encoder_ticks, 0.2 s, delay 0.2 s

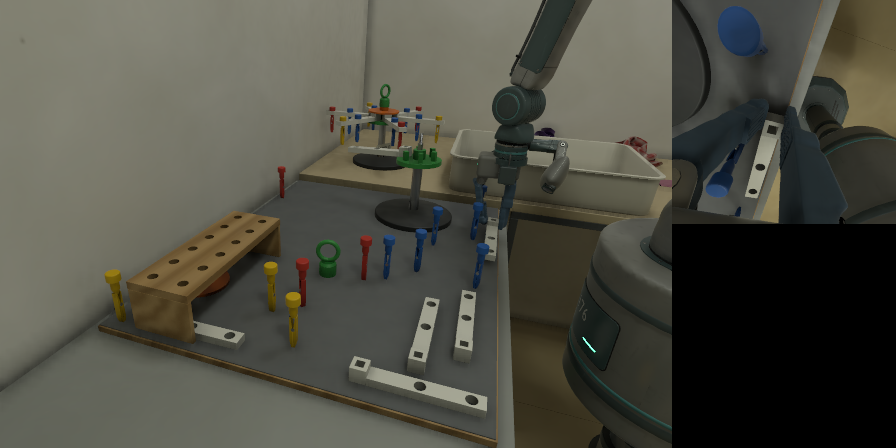R joints 46 26 137 -2 18 -124, 280 -258 39, -2 0 -100, -98 17 2, 21. Torso joints 142. Base. Camera 485 648 409, 15 -90 -41, -98 -18 3
2566,2344,3607,2023,2251,642,21,142,0,0,2048

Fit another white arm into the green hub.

2543,2199,3595,2028,2401,679,9,142,0,0,2048
